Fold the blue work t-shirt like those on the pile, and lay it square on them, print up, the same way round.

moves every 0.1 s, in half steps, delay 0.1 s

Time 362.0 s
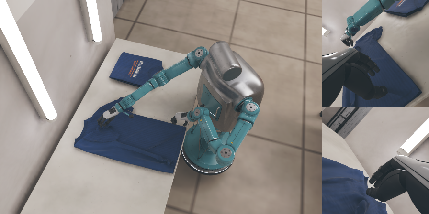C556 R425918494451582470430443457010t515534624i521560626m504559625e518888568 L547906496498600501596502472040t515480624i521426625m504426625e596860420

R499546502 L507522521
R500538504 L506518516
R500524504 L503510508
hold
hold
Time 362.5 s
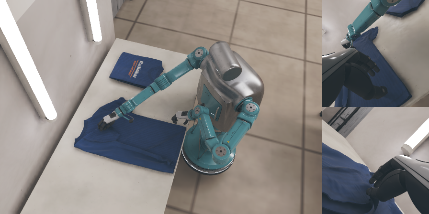C556 R424927494450581470431441458010t515534624i521560626m504559625e520890564 L548911500498600501596502472040t515480624i521426625m504426625e594863422

hold
R503500508
R505500518499500497500
R508502526
R510502529502500496500
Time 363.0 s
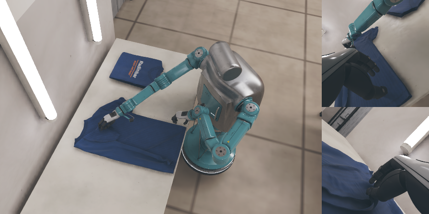C556 R425927497451581469430442458010t515534624i521560626m504559625e520892569 L548911500498600501596502472040t515480624i521426625m504426625e594863422

R512502530
R511500532502500496500
R511500532503500495500
R513500533503500493500
R514500531503500493500e492494545
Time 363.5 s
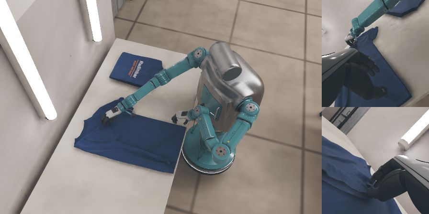C556 R429928506454584472428446457010t515534624i521560626m504559625e520895581 L548911500498600501596502472040t515480624i521426625m504426625e594863422

R512500530506500492500e493492543
R510496529506498492500e493492537
R511496528504498491500e495492533
R511488528504500491500e493486532
R512482526505500489500
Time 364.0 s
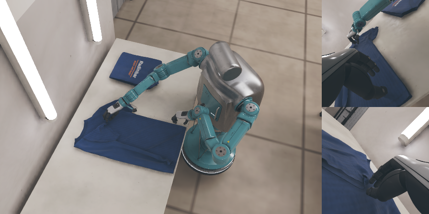C556 R432927513460588475425453454010t515534624i521560626m504559625e518893589 L548911500498600501596502472040t515480624i521426625m504426625e594863422

R508476524507500490500
R509476522506500492500
R509478518503500493500
R506480514503500493500
hold
